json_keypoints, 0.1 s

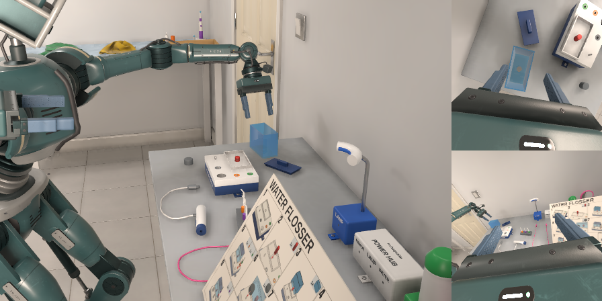R 322 -363 408, 83 54 -13, 54 -84 -4, 110. L 601 433 141, 22 -38 -90, -85 -53 1, 74. Base. Camera 750 -1146 696, -15 90 -40, 99 16 -1
{"right": {"points": [222.4, -428.4, 423.6, 286.7, -308.7, 410.7, 357.3, -417.7, 405.5]}, "left": {"points": [574.3, 478.5, 248.6, 560.5, 408.5, 141.2, 640.8, 458.3, 139.9]}, "base": [0.0, 0.0, 0.000]}

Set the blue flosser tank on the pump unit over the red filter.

{"right": {"points": [222.4, -428.6, 423.6, 286.6, -308.8, 410.6, 357.2, -417.9, 405.5]}, "left": {"points": [581.6, 494.4, 241.6, 566.8, 425.2, 133.8, 648.4, 472.8, 133.4]}, "base": [-0.1, 0.0, 0.000]}
